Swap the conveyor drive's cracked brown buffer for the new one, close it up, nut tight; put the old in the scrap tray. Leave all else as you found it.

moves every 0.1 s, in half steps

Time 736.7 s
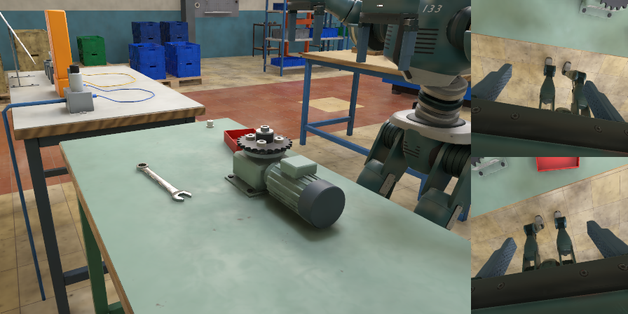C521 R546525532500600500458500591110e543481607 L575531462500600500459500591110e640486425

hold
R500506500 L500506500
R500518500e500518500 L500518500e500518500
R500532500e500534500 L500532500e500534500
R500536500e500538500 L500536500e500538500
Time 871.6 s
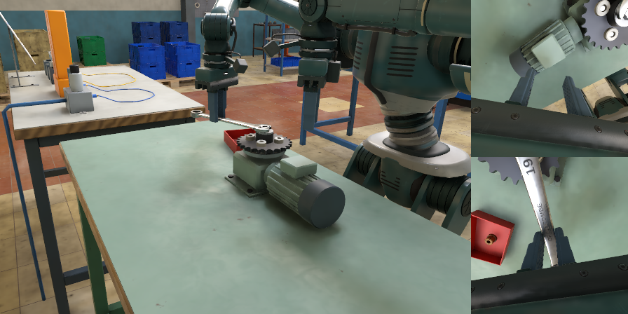C521 R489568488500600499439499421019e502491559 L536556438500600500531500595044e589504383

R525500529501532498500e501512533
R525500526501528498500e505502525
R523500522503526497500 L502500501
R523500519503524497500
R523500519503522497500
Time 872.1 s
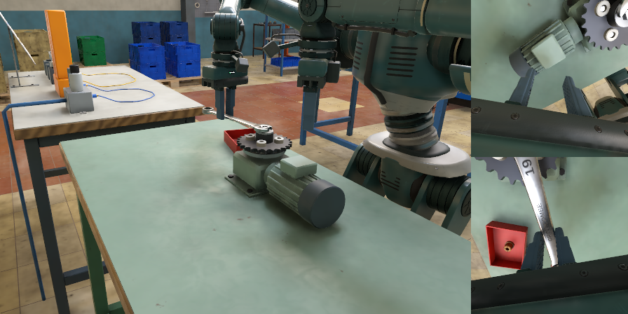C521 R493568493499600499424499435019e503492565 L536556438500600500531500595044e589504383

R524500518501522496500
R523500517501520496500
R518500513501514496500
hold
R510500506503506497500
hold
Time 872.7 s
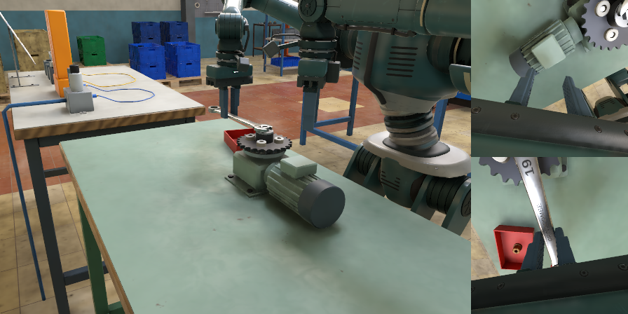C521 R496568495499600499418499442019e504491568 L536557438500600500531500595044e589504383

hold
R500500497503494497500
R491500492503486497500
R480498499501488498500
R474496509
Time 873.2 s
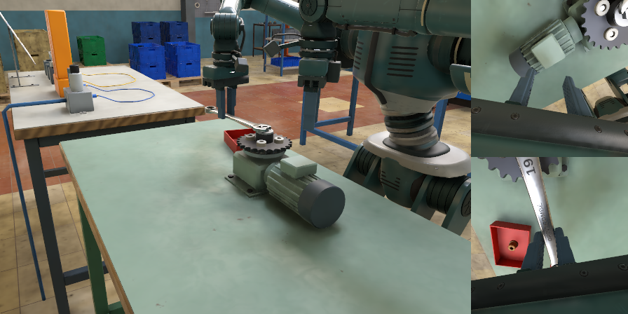C521 R493568495500600501423501437018e504492567 L536556438500600500531500595044e589504384

R477488515
R481476510
R480466499
R473468485
R454492471
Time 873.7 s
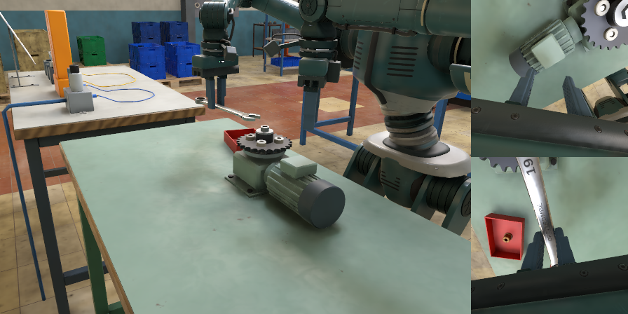C521 R486562495500600500422500437018e504491568 L536556438500600500531500595044e589504383

R434522460500502500500
R425540452
R419546450499504502500
R418546449
R418548449499502502500
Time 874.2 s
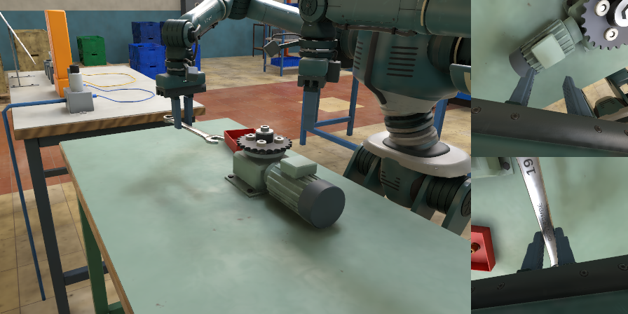C521 R465573482501600500421501439018e498499550 L536556438500600500531500595044e589504384

R421554451499502502500
R430562456
R445576466500502503500
R460586476
R478582486
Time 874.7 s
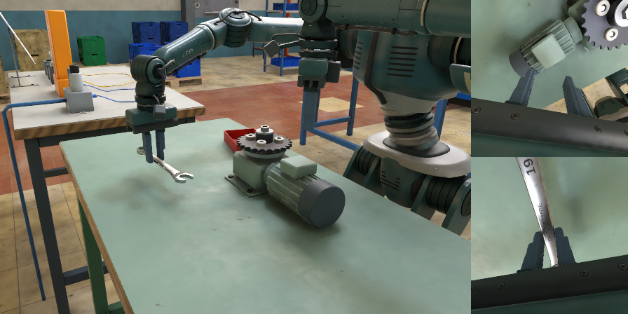C521 R451592472500600501420500440018e497516529 L536556438500600500531500595044e589504384

R491566495
R498546499
R500528500
R500514500
hold
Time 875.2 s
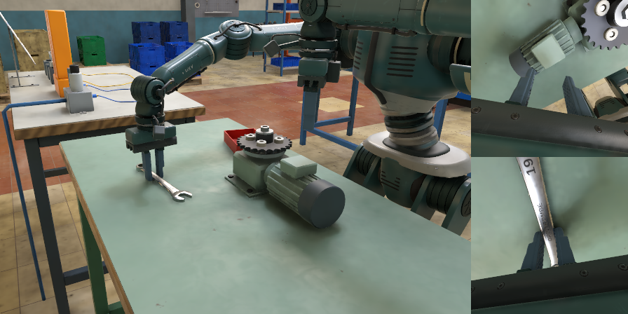C521 R450602472500600500420500440018e498523526 L536556438500600500531500595044e589504384

hold
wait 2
R502502501501500498513
hold
hold
R498502499
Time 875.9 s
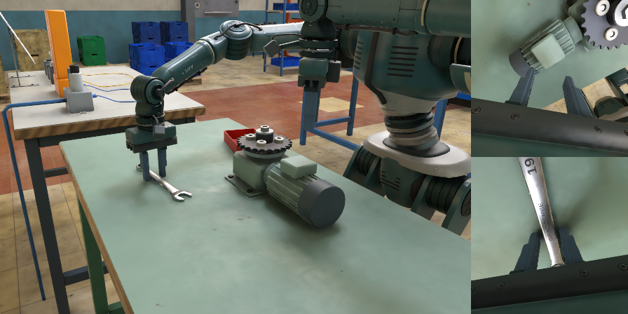C521 R450602472500600500420500440031e498523526 L537556438500600500531500595044e589504383

R498498499
R498476499
R501448498
R500422500e500446513
R500412500
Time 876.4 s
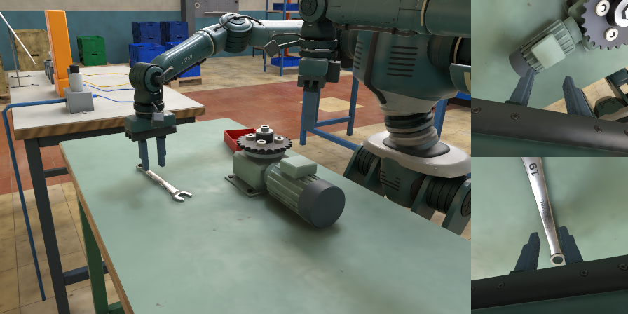C521 R450592472500600500420500440031e498517527 L536556438500600500531500595044e589503383

R500424500
R502446501500500500500
R500470500
R500490500
hold
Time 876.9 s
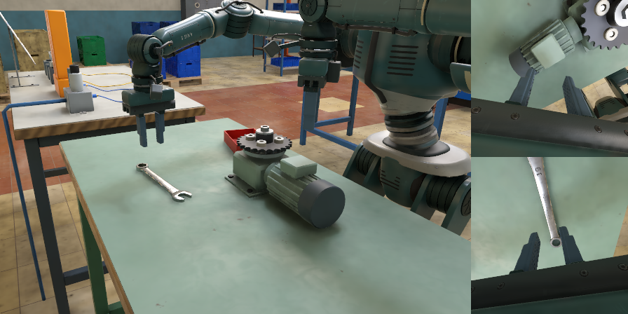C521 R450579472500600500420500440031e498510529 L536556438500600500531500595044e589503383

hold
hold
hold
hold
hold
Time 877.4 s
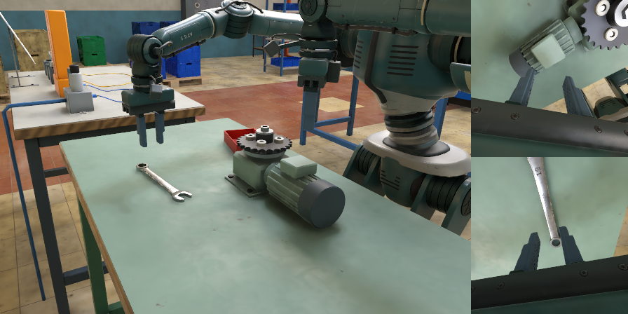C521 R450579472500600500420500440031e498510529 L536556438500600500531500595044e589503383

hold
hold
hold
hold
hold
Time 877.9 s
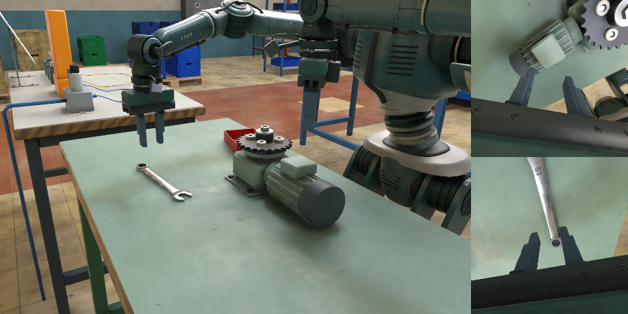C521 R450579472500600500420500440031e498510529 L536556438500600500531500595044e589503383

done
